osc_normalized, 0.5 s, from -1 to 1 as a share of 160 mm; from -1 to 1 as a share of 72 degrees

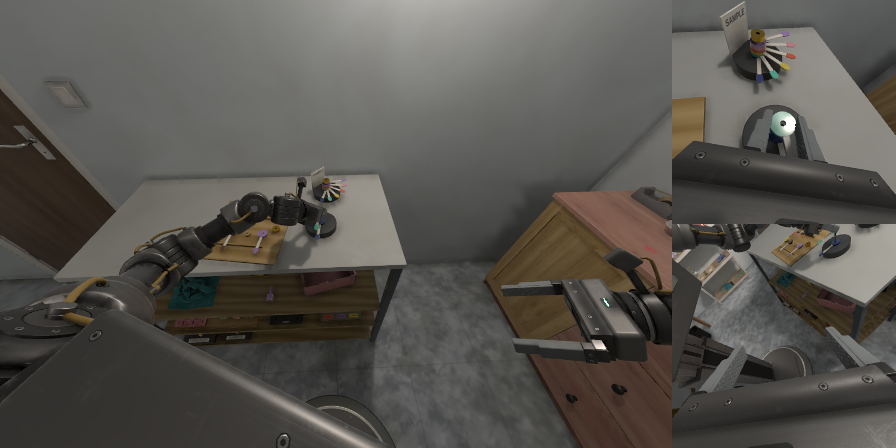R 381 -203 247, -6 83 -56, 97 -9 -24, 110. L 660 297 93, 78 -10 -62, -12 -99 0, 32. Camera 126 29 630, 65 25 -72, 36 -93 0

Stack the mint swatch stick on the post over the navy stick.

[0.000, 0.000, 0.000, 0.000, 0.000, 0.000, -1.00, 0.002, -0.002, -0.029, 0.005, -0.013, 0.000, 0.52]
